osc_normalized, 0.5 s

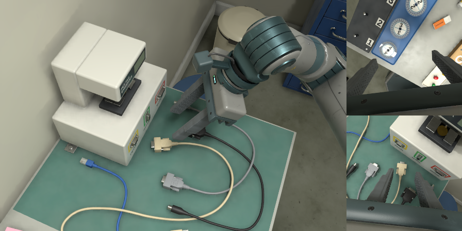R 317 -614 100, 45 -17 -88, -25 -97 6, 50. L 653 -51 163, 0 0 -100, 0 -100 0, 128. Camera 478 -270 707, -21 -50 -84, -95 32 5

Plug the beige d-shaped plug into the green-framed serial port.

[0.142, -0.011, -0.343, 0.003, 0.017, 0.023, 0.21, 0.000, 0.000, 0.000, 0.000, 0.000, 0.000, -1.00]
